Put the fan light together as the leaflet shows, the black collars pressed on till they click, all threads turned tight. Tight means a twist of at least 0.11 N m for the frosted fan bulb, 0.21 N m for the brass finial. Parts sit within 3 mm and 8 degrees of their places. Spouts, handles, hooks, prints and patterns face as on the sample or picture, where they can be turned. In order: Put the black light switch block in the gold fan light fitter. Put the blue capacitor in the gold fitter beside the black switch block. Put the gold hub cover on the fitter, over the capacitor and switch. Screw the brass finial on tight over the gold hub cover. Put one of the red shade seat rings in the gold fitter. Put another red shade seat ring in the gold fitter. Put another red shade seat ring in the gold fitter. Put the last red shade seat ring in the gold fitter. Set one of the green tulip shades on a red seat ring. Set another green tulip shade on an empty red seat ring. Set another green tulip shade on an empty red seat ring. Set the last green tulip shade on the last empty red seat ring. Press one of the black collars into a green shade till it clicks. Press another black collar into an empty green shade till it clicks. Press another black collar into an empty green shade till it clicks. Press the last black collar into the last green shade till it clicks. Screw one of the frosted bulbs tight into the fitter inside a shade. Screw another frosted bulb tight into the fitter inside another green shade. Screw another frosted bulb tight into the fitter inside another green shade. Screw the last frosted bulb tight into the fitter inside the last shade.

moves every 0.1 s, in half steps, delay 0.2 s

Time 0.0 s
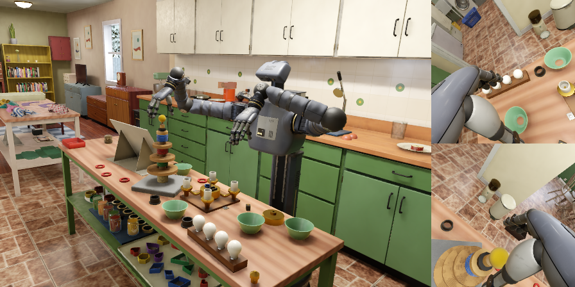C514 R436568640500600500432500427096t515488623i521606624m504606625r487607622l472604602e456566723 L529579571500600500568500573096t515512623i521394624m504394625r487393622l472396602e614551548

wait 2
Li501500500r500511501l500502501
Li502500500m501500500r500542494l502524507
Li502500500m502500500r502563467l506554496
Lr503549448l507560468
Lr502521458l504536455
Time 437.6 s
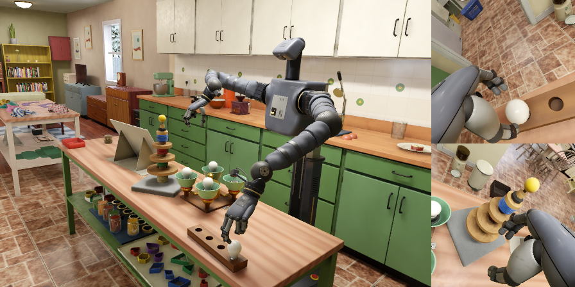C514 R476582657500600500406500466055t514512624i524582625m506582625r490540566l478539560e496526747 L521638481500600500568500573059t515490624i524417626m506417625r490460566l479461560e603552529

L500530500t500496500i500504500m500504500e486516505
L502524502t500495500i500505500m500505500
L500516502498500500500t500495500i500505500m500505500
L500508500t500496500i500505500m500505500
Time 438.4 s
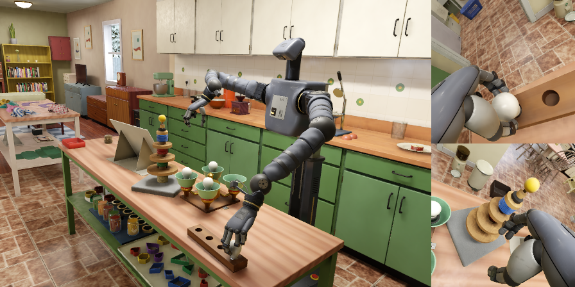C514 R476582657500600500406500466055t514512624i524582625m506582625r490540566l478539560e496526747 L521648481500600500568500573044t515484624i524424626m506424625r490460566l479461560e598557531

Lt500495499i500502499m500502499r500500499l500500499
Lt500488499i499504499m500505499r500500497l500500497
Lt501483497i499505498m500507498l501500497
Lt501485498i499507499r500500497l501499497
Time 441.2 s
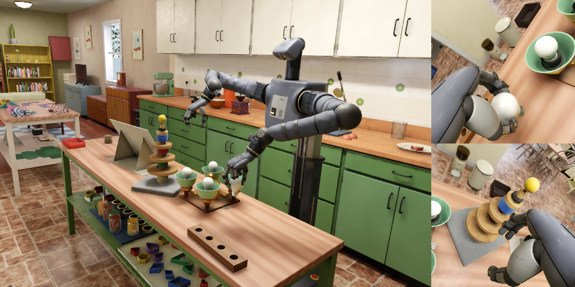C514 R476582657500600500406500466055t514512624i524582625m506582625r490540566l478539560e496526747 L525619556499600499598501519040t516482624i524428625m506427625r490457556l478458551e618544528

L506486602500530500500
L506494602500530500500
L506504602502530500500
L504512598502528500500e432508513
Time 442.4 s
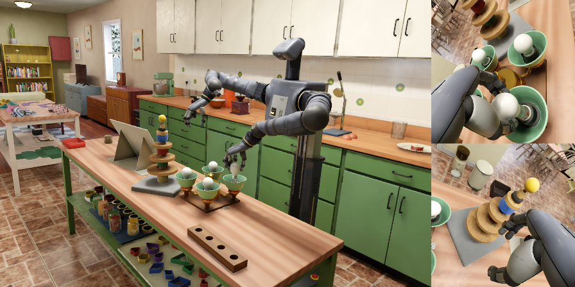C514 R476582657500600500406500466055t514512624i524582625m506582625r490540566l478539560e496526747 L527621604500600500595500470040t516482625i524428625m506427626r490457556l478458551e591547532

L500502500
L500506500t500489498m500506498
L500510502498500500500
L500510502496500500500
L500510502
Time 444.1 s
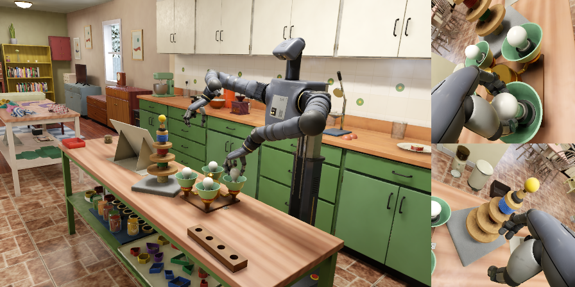C514 R476582657500600500406500466055t514512624i524582625m506582625r490540566l478539560e496526747 L527628605500600497595499469040t516482624i524428625m506427625r490457556l478458551e590552533

L500502500500522500500t500486497e500480498
L502504502500560498500t500487498m500506498
Re500502500 L502504500500572500500t500488498i499505499e476422507
L500502500500550500500
L500502500500528500500t500489499m500506499
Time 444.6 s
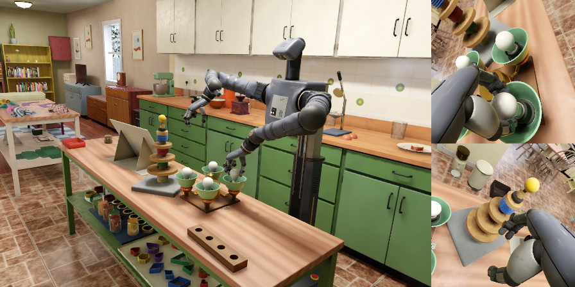C514 R476582657500600500406500466055t514512624i524582625m506582625r490540566l478539560e496526747 L528628605500600497583499445039t515481624i524429625m506427625r490457556l478458551e589547533

L500502500500518500500i499504499m500505499
L500502500500518500500
L500502500500518500500
L500502502500518498500
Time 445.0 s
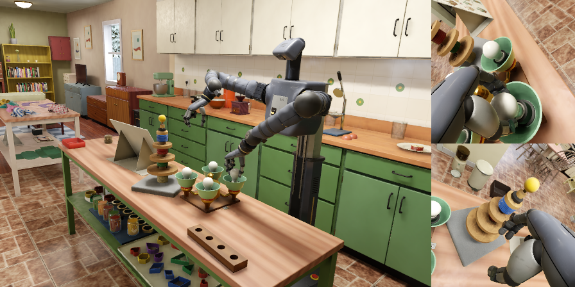C514 R476582657500600500406500466055t514512624i524582625m506582625r490540566l478539560e496526747 L528629605499600498570499428039t515482624i524429625m506428625r490457556l478458551e584536535

L500500500500516498500
L502500500500518500500e471458527
L500502500500518500500e481478517
L498502500500516500500
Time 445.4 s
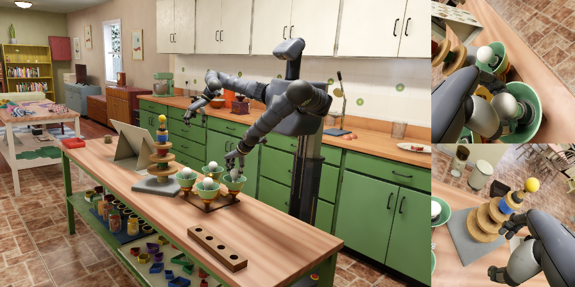C514 R476582657500600500406500466055t514512624i524582625m506582625r490540566l478539560e496526747 L528628605499600498560499420039t515482625i524429625m506427625r490457556l478458551e577526540

L498502500500518500500
L500502500500534500500e548590456
L500502498500550500500e543604464
Re500500502 L500500498500558500500e525596481
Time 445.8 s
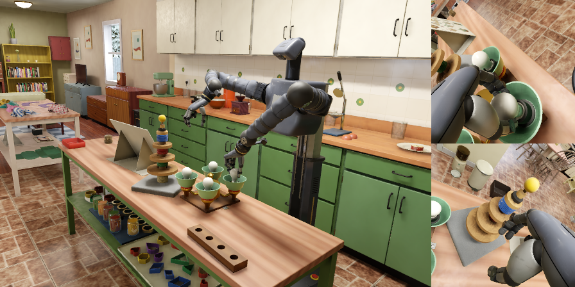C514 R476582657500600500406500466055t514512624i524582625m506582625r490540566l478539560e496526747 L528629605498600498548499412039t516482625i524429625m506428625r490457556l478458551e578528539

L500500498500570500500
L500502498500586500500
L500502498500598500500e441526532
L500500498500602498500
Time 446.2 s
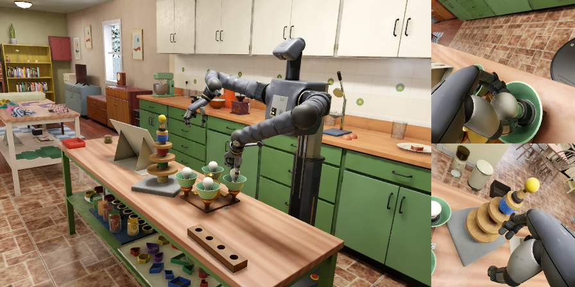C514 R476582657500600500406500466055t514512624i524582625m506582625r490540566l478539560e496526747 L528629605497600499503499400038t516481625i524429625m506428625r490457556l478458551e583546535

L498500498500602498500
L498502498498602500500e426506555
L498500498498604500500
L498500498498604500500e432494561
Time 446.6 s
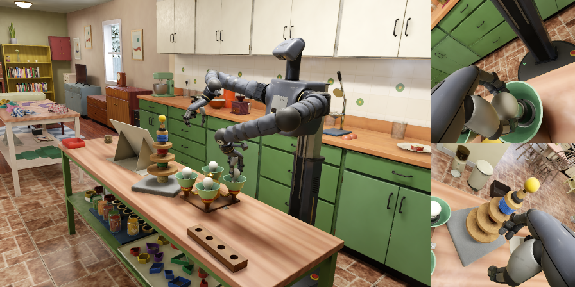C514 R476582657500600500406500466055t514512624i524582625m506582625r490540566l478539560e496526747 L528629604498600502435500424038t516481625i524429625m506428625r490457556l478458551e570551543

L498502498498602500500
L498500500498602500500e450488554
L498500500498602500500
L498500500498602500500e466482543
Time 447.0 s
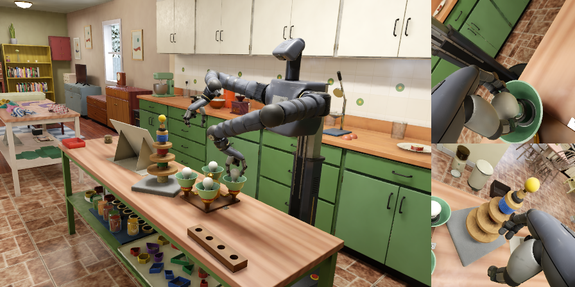C514 R476582657500600500406500466055t514512624i524582625m506582625r490540566l478539560e496527747 L528629604499600503401499488038t516481625i524428625m506428625r490457556l478458551e557550554

L498500500498602502500
L498500500498604502500e477474531
L498500500498584500500t499495499i500502500m500503500
L498500500498546500500t501500500i500501500m500501500
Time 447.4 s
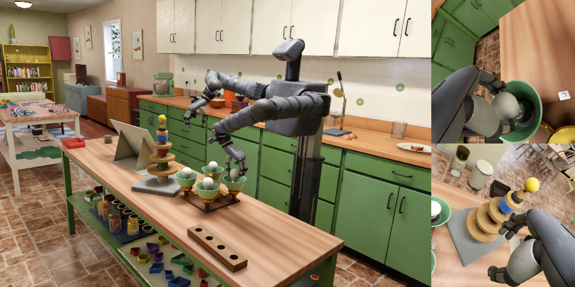C514 R476582657500600500406500466055t514512624i524582625m506582625r490540566l478539560e496527747 L527629604501600504419499559038t516481625i524428625m506427625r490457556l478458551e549547563

L500500500498494502500t500502500i500499500m500499500
L500500500498438502500t500503500i500497500m500497500
L500500500498402502500t500504500i500496500m500496500e517524475
L500498498500390500500t499506500i500493500m500494500r500501502l500501501
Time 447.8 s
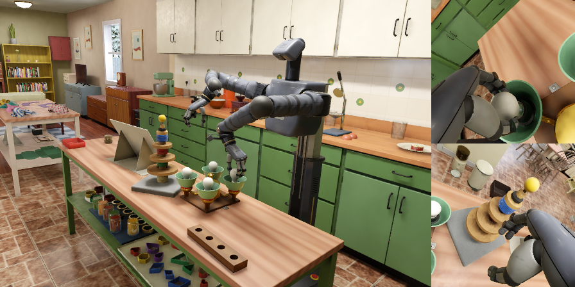C514 R476582657500600500406500466055t514512624i524582625m506582625r490540566l478539560e496527747 L527629604501600502431499573042t516483625i524427625m506426625r490457556l478458551e548544566

L500498498500390500500t499504500r500502506l500500503e532520459
L502500500500390500500m500497500r500501504l500501503e540516452
L500500500500390500500l501503504
L502500500500390500500r500502503l501502504e556508442
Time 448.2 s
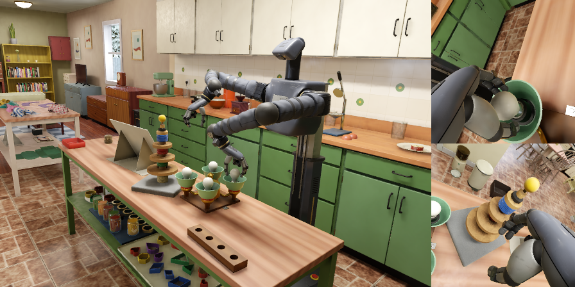C514 R476582657500600500406500466055t514512624i524582625m506582625r490540566l478539560e496526747 L527629604499600502400499501053t516488625i524420625m506420625r490459560l478459553e552549559

L500498500500390500500r500502504l501501504
L502498500500390500500e572496439
L502498500500390500500r500500502l500500502
L502498500500392502500e580486447
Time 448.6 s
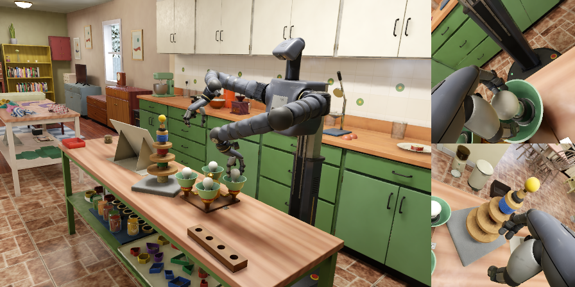C514 R476582657500600500406500466055t514512624i524582625m506582625r490540566l478539560e496526747 L527629604499600500431500428054t516488625i524419625m506419625r490461564l479461558e564551548

L502498500500396502500r500499501
L502498500500402502500r500499501e563468465
L502500502500410502500
L500498502502430502500e516444493
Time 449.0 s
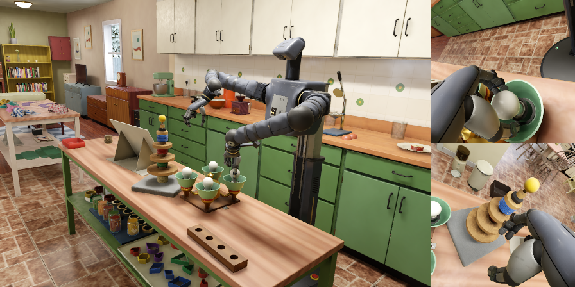C514 R476582657500600500406500466055t514512624i524582625m506582625r490540566l478539560e496526747 L527629604499600499503499400054t516488625i524419625m506419625r490460565l479461559e580549537

L500498502502448500500
L500498500500454500500e494458506
L502500502502456500500e506490500
L502500504502454500500
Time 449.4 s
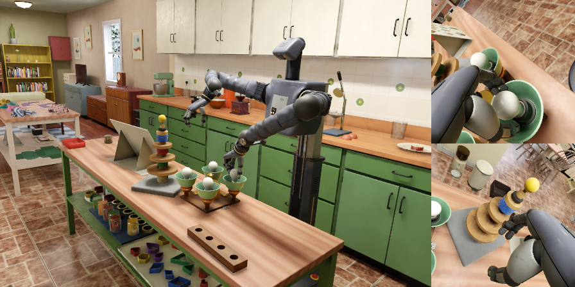C514 R476582657500600500406500466055t514512624i524582625m506582625r490540566l478539560e496526747 L527628604499600499549499413054t516488625i524419625m506419625r490460566l479461560e584538535

L500498502500448500500
L500498498500438500500
L498498496500432500500
L498500498500420500500
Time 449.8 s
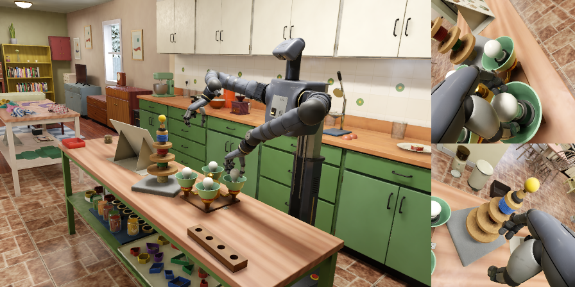C514 R476582657500600500406500466055t514512624i524582625m506582625r490540566l478539560e496526747 L528628605500600499577499436054t516488625i524419625m506419625r490460566l479461560e588542533

L498500500500404502500e485570515
L498498500500392502500
L496496502500388502500
L498500502500388500500e418568559
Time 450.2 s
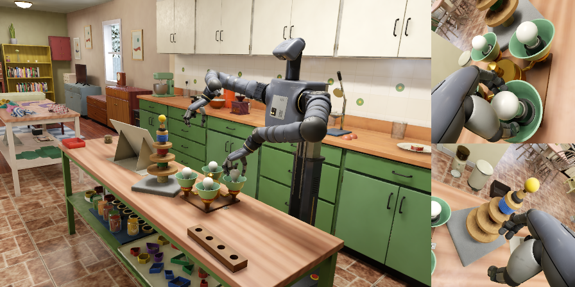C514 R476582657500600500406500466055t514512624i524582625m506582625r490540566l478539560e496526747 L527628604500600500600500494054t516488625i524419625m506419625r490460566l479461560e591558533

L500500502500390500500t499498500i500502500m500502500
L502500502498420500500t499495500i500505500m500505500
L502502502498460498500t500495500i500505500
L502502502498486498500t500496500i500505500m500505500
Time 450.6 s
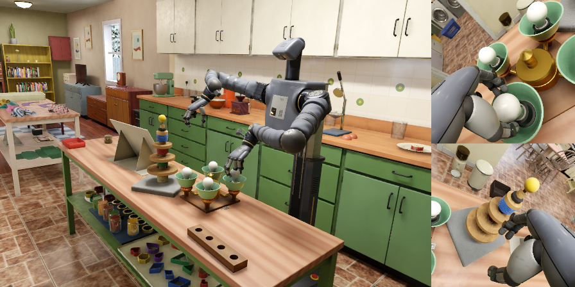C514 R476582657500600500406500466055t514512624i524582625m506582625r490540566l478539560e496526747 L527628604499600501574500567052t515487625i524420625m506420625r490460566l479461560e577572544

Lt500496500i500505500m500505500
L500500500t500501500i500502500m501500500
Lt500496499m500502499
L500500502500502500500t501491499i499503500m500503499r500500498l500500498
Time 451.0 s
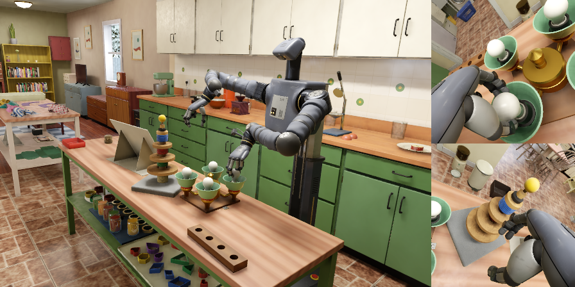C514 R476582657500600500406500466055t514512624i524582625m506582625r490540566l478539560e496526747 L527628604500600500566500575044t515484625i524425626m506425626r490460566l479461560e573576548

L500500500500532500500t501489498i499504499m500504499r500500497l501500497e515474477
L500500500500572500500t501489499i499506499m500506499r500500497
L500500498500596500500r500500497l501499497e566438437
L500500500500604500500r500500497
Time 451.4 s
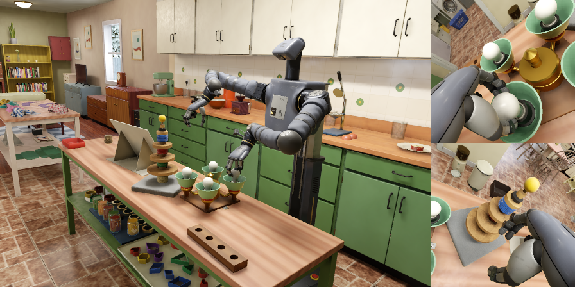C514 R476582657500600500406500466055t514512624i524582625m506582625r490540566l478539560e496526747 L527628604500600500578500563042t515482624i524426625m506425625r490460563l479461557e574574546

L500500500500604500500t500489498r500500497l500500498e572434449
L500500500502604500500t499489498r500500497l500500498
L502500500502600500500
L502500500502592500500r500499498l500499498e510428488
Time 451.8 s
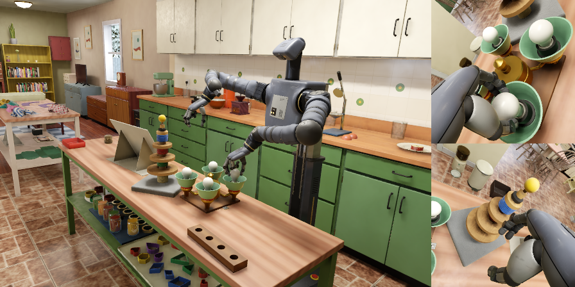C514 R476582657500600500406500466055t514512624i524582625m506582625r490540566l478539560e496526747 L527628604501600499600499494041t516482624i524426625m506426625r490460560l479460554e588561535

L500500500502580500500
L500498500502562500500
L500498500500550500500r499499499l500499499
L498498498500544500500e461442520
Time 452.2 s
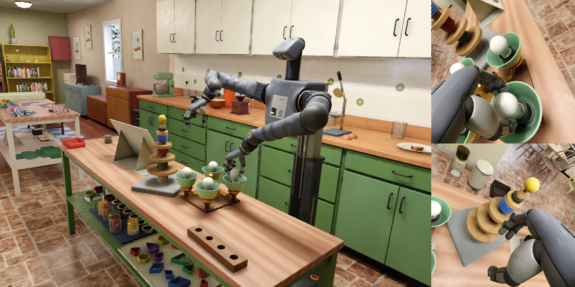C514 R476582657500600500406500466055t514512624i524582625m506582625r490540566l478539560e496526747 L528628605500600500577500436041t515482624i524426625m506426625r491459558l479459552e591546532

L498500498500540500500e478482511
L498500498500544500500r500499499e504532496
Re500502500 L498500498500556500500e514572491
L500498500500566500500e510584496
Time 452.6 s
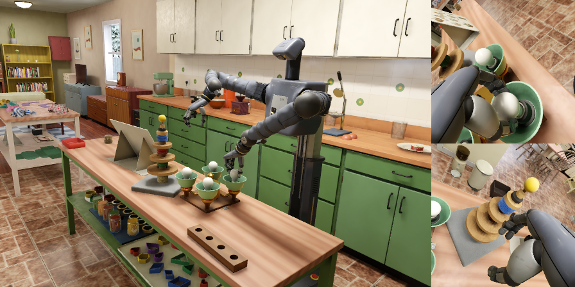C514 R476582657500600500406500466055t514512624i524582625m506582625r490540566l478539560e496526747 L527628604500600499553499415041t516482624i524426625m506426625r490458557l478459551e584536535

L500498500500576500500
L498500500500590500500
L498500500500600500500
L500500500500604498500e422514547
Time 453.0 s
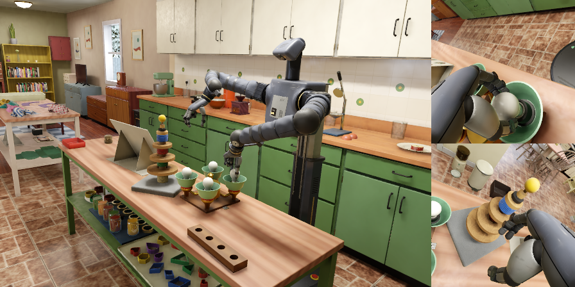C514 R476582657500600500406500466055t514512624i524582625m506582625r490540566l478539560e496527747 L527628604500600500505500400041t516482624i524426625m506426625r490458556l478459551e584551535

L500500500500604498500t498490498r500499499
L498498500498604500500
L500498500498604500500e426494559
L500498500498606500500
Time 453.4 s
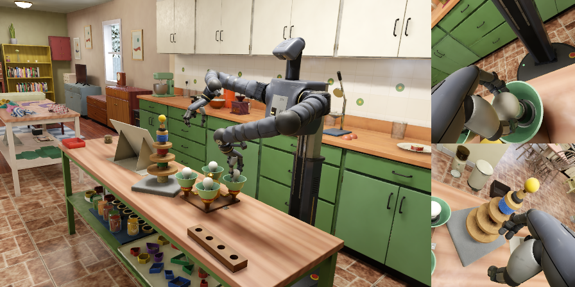C514 R476582657500600500406500466055t514512624i524582625m506582625r490540566l478539560e496526747 L527629604500600501436500424041t516482624i524426625m506426625r490457556l478459551e570554543

L498498502498606500500e440480558
L498498502498604500500e446478558
L500498500498604500500
L500498502498606500500e464480545
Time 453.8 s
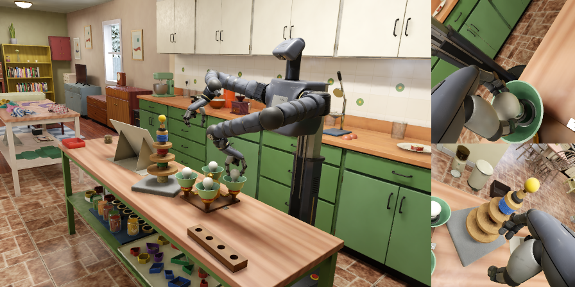C514 R476582657500600500406500466055t514512624i524582625m506582625r490540566l478539560e496526747 L527629604500600501401500489041t516482624i524426625m506425625r490457556l478459551e556553555

L500498502498592500500t498494499i500503499m500504499
L500498502498554500500t500499500i500501500m500501500
L500498500498506502500t500501500i500499500m500499500
L500498500498452502500t500503500i500498500m500498500
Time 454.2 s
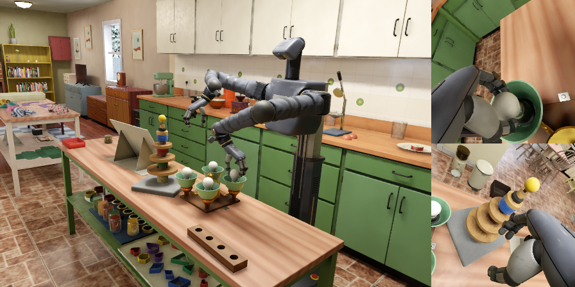C514 R476582657500600500406500466055t514512624i524582625m506582625r490540566l478539560e496526746 L527629604501600501416500554042t516482624i524425625m506425625r490457556l478459551e549548564

L500498500498412500500t500504500i500497500m500497500e521518473
L500500498500396500500t500505500i500494500m500495500r500501501l500501501
L500502498500396500500t500503500r500501502l500501504e540516452
L502500498500396500500t499501500i499498500r500502506l500501503e548508446
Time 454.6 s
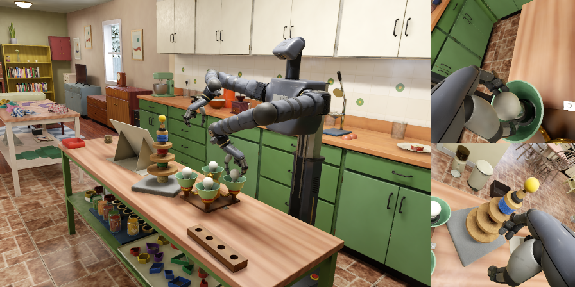C514 R476582657500600500406500466055t514512624i524582625m506582625r490540566l478539560e496526747 L527628605500600500401500516049t516486624i524422625m506422626r490457556l478459551e551550561

L502498500500396500500r500501504l501501506
L500498500502396500500l501501504e566504439
L502500500502396502500r500502503l501501504
L502500498500396502500r500502503e576494443
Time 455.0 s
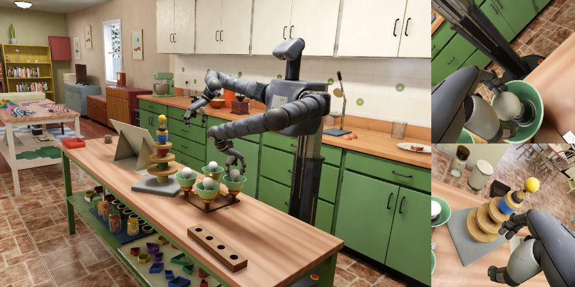C514 R476582657500600500406500466055t514512624i524582625m506582625r490540566l478539560e496526747 L527628605501600500418500443054t515488624i523419625m506419626r490459561l478460557e560553551

L502500500500396500500r500501503
L500500500500396500500
L502500500500402502500r500499501e569480463
L502500500500416502500r500499501e545462476
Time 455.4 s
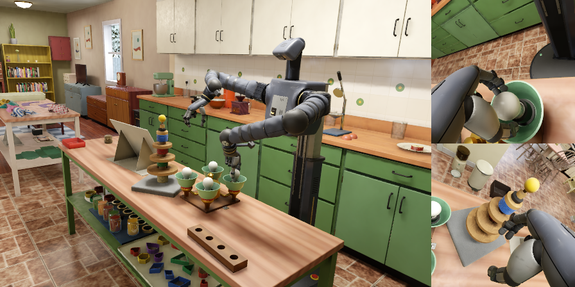C514 R476582657500600500406500466055t514512624i524582625m506582625r490540566l478539560e496526747 L527628604501600500481500402054t515488624i523419625m506419626r490461564l479461559e576552539

L502500502500428502500r500499501e524452487
L500500502500436500500
L500498502502442500500e516480493
Re500498500 L502500502502446500500e528518489
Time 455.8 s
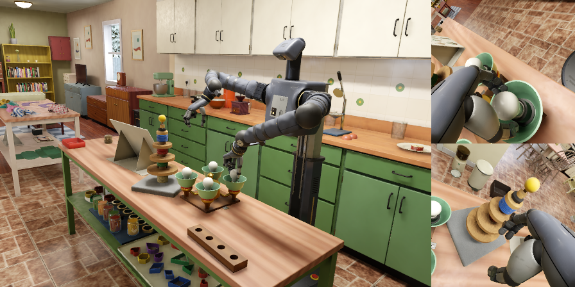C514 R476582657500600500406500466055t514512624i524582625m506582625r490540566l478539560e496526747 L527629604500600499540499409054t515488624i523419625m506419626r490460565l479461559e586545534

L502500502500448500500e539552486
L500500500500444500500e546574488
L500500498500428500500e546596498
L498500498498414500500
